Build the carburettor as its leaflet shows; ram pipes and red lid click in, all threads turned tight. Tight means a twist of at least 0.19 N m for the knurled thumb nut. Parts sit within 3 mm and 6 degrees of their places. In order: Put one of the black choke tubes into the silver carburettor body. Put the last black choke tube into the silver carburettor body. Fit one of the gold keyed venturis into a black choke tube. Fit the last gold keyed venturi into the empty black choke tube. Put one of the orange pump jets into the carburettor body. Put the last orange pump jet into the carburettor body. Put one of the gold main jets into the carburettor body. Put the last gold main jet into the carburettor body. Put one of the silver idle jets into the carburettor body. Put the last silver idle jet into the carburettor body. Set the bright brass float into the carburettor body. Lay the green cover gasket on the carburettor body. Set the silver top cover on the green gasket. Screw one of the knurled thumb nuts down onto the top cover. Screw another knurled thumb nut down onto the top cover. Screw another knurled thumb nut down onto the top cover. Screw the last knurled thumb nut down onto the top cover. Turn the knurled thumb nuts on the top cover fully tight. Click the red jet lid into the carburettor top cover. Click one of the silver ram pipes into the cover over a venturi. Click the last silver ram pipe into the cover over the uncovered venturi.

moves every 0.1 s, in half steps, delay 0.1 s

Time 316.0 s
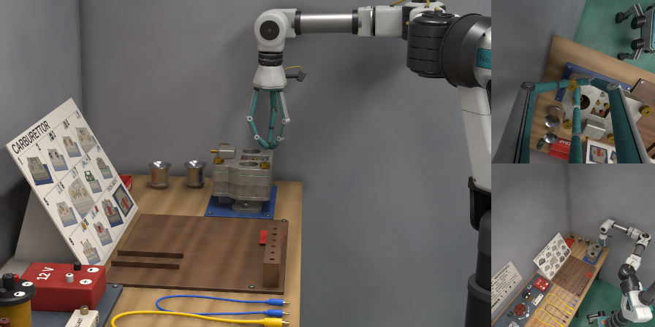C516 R517628743500600505459505409012t500486698i513504699m501510698e607550731

R506498500501600504500
R507498498501568503500m512482492
Ri477491491m513482492
Ri478490491
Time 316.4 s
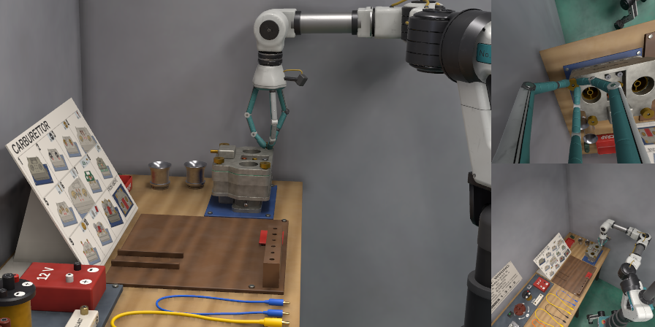C516 R517628743500600505423503436012t500487699i512505699m500510698e607550731

hold
hold
Rt500514495i483490493m514486492
R504496499t500506498i493495497m505492497
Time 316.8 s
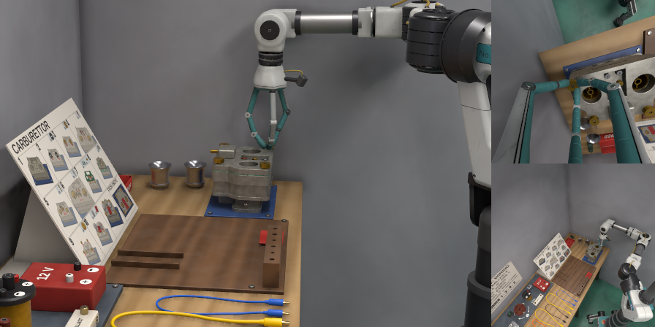C516 R517628743500600505422503437011t500486699i511506699m499511699e607550731

Rt500499500i501500500m499500500
R503494499i502500500m495499501
R505492498t500498500i501501500m494500501
R505488498t500499500i501500500m495499501
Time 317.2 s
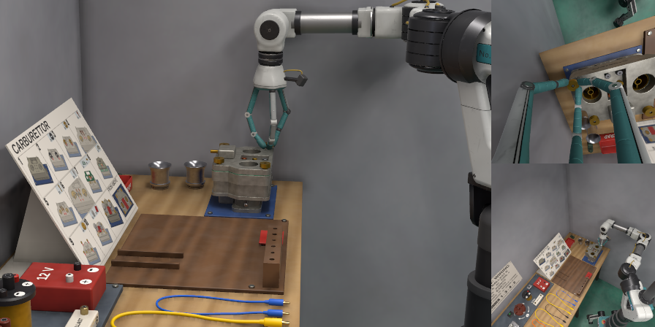C516 R518628743501600505422503437017t500484699i513507699m499514699e607549731

Rt500496500i503502500m495500500
Rt500492500i506504500m484502500
Ri506504500m483502499
Rt500497500i503502500m484500499
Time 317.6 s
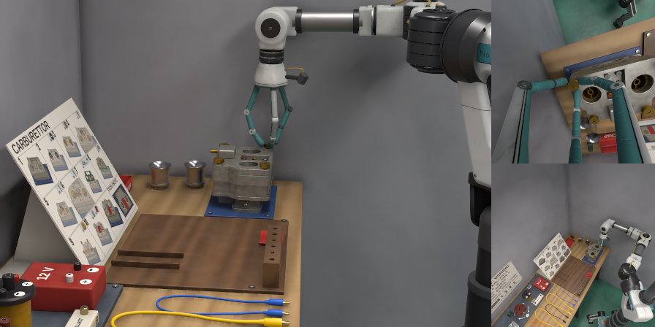C516 R518627743501600505423504437032t500476699i519511699m484516699e607549731

Rt500501500m494496500
Rm500495501
hold
R499498497500498500500
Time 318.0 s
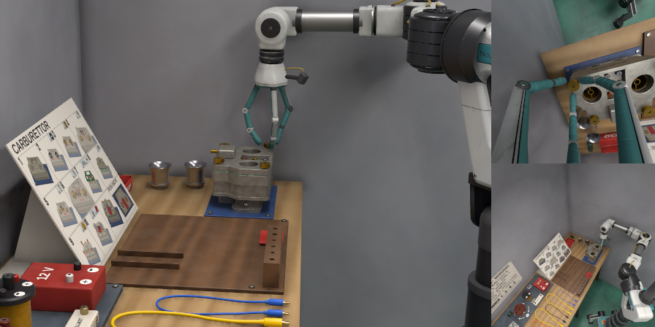C516 R518627743501600505423504437033t500477699i520511699m479512699e607549731

R499498497500486500500e491508501
R499498497501468498500
R499498496501444498500e491504501
R501498496499426496500
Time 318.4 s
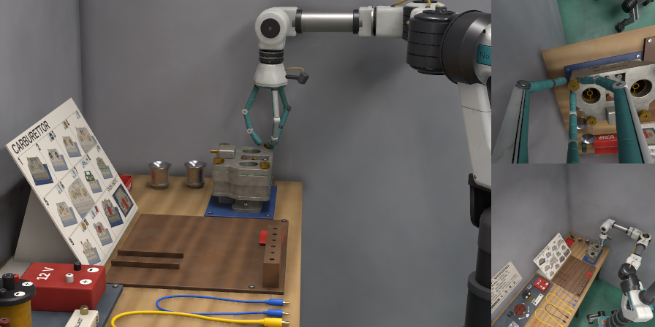C516 R518627743500600505434504425033t500477699i520511699m480512699e607549731

R501498496499412496500e491504501
R501498498499406496500
R499498497499404496500
R501498498499404496500e491500501
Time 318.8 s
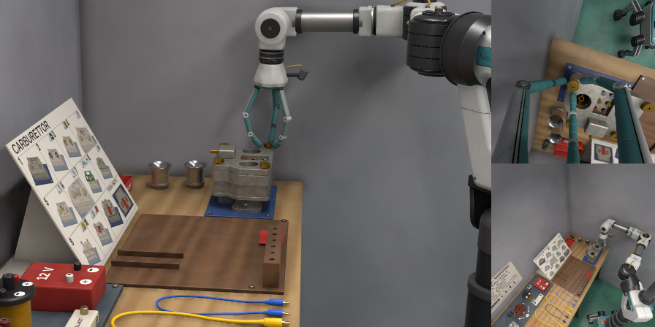C516 R518627743500600505483505402033t500477699i520511699m480512699e607549731

R501500498501402496500
R501500498501402496500e491504501
R499498496501402496500
R499498496500404494500e489502502
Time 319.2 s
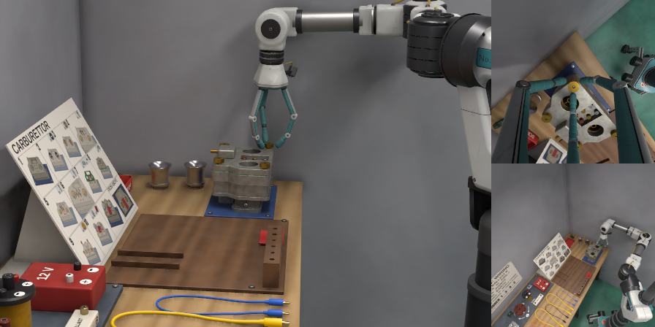C516 R518628743500600505541504409033t500477699i520511699m480512699e607548731

R499498496500406494500
R501500498499410496500
R501502498499426496500e493504502
R501502498501446498500t500502500i499499500m502499500
